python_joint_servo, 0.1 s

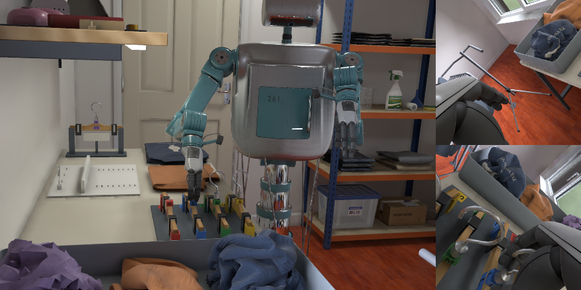R joints 29 28 -16 93 24 -74 13, 551 -302 113, -2 -3 -100, 100 4 -2, 29, tips 14 25 124, 24 70 125, 6 69 125. L joints 44 -4 -17 103 -3 -107 16, 545 118 266, 0 0 -100, -100 0 0, 96, tips 15 12 123, 21 -106 124, 4 -106 125. Torso joints 376. Base. Camera 1883 -226 548, -98 -1 -21, -2 100 4
right.servo_j([0.510, 0.496, -0.283, 1.624, 0.418, -1.295, 0.234])
right.gripper.move(0.029)
right.move_thumb(0.014, 0.025, 0.124)
right.move_index(0.024, 0.070, 0.125)
right.move_middle(0.006, 0.069, 0.125)
left.servo_j([0.772, -0.064, -0.298, 1.793, -0.048, -1.860, 0.288])
left.gripper.move(0.096)
left.move_thumb(0.015, 0.012, 0.123)
left.move_index(0.021, -0.106, 0.124)
left.move_middle(0.004, -0.106, 0.125)
torso.move(0.376)
base.move(0.000, 0.000, 0.000)

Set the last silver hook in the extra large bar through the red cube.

right.servo_j([0.521, 0.501, -0.280, 1.643, 0.425, -1.324, 0.238])
right.gripper.move(0.031)
right.move_thumb(0.015, 0.024, 0.125)
base.move(0.000, 0.000, 0.001)
